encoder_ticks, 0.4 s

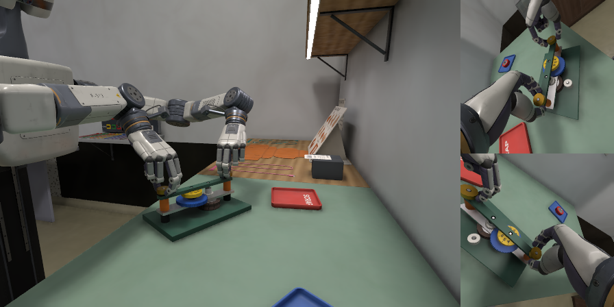R joints 85 27 -88 116 51 -104 108, 511 -71 921, 0 1 -100, 91 -41 -1, 28, tips 15 25 124, 24 69 125, 7 68 126, -10 41 66, -21 39 60. L joints 76 27 -68 67 102 -78 -55, 627 90 922, -1 0 -100, 0 100 0, 30, tips 15 -24 124, 24 -69 125, 7 -69 125, -10 -40 66, -21 -39 60. Torso joints 638. Base. Camera 781 -603 1121, -20 96 -20, 98 20 0
3014,2360,1043,3366,2625,866,3276,28,15,25,124,24,69,125,7,68,126,-10,41,66,-21,39,60,2916,2355,1276,2806,3211,1164,1426,30,15,-24,124,24,-69,125,7,-69,125,-10,-40,66,-21,-39,60,638,0,0,2048

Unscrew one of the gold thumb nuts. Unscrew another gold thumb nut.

3026,2334,1031,3343,2650,826,3342,25,15,25,125,24,62,125,7,67,125,-10,41,65,-21,39,60,2920,2335,1281,2765,3232,1124,1342,25,15,-24,124,24,-65,125,6,-68,125,-10,-40,66,-21,-39,60,638,0,0,2048
